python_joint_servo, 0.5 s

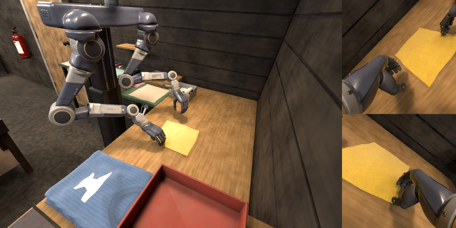R joints -71 -29 15 101 -35 -44 75, 322 -63 823, 12 14 -98, 98 11 14, 40, tips 15 20 124, 21 74 125, 4 75 125, -12 75 122, -28 76 110. L joints 68 -30 -27 116 22 -75 -65, 325 203 888, -2 -8 -100, -95 30 -1, 42, tips 15 -19 124, 21 -75 125, 4 -75 125, -13 -76 121, -27 -78 109. Torso joints 712. Base. Camera 674 -651 1469, -36 75 -55, 89 46 5
right.servo_j([-1.248, -0.505, 0.265, 1.760, -0.612, -0.774, 1.313])
right.gripper.move(0.040)
right.move_thumb(0.015, 0.020, 0.124)
right.move_index(0.021, 0.074, 0.125)
right.move_middle(0.004, 0.075, 0.125)
right.move_ring(-0.012, 0.075, 0.122)
right.move_little(-0.028, 0.076, 0.110)
left.servo_j([1.184, -0.532, -0.480, 2.021, 0.387, -1.303, -1.132])
left.gripper.move(0.042)
left.move_thumb(0.015, -0.019, 0.124)
left.move_index(0.021, -0.075, 0.125)
left.move_middle(0.004, -0.075, 0.125)
left.move_ring(-0.013, -0.076, 0.121)
left.move_little(-0.027, -0.078, 0.109)
torso.move(0.712)
base.move(0.000, 0.000, 0.000)

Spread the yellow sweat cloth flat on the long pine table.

right.servo_j([-1.235, -0.517, 0.232, 1.754, -0.649, -0.771, 1.354])
right.move_thumb(0.015, 0.019, 0.125)
right.move_index(0.021, 0.075, 0.125)
right.move_little(-0.028, 0.075, 0.110)
left.servo_j([1.258, -0.805, -0.479, 2.033, 0.350, -1.096, -1.252])
left.gripper.move(0.044)
left.move_thumb(0.015, -0.018, 0.124)
left.move_index(0.021, -0.076, 0.125)
left.move_middle(0.004, -0.077, 0.125)
left.move_ring(-0.013, -0.077, 0.121)
left.move_little(-0.027, -0.079, 0.109)
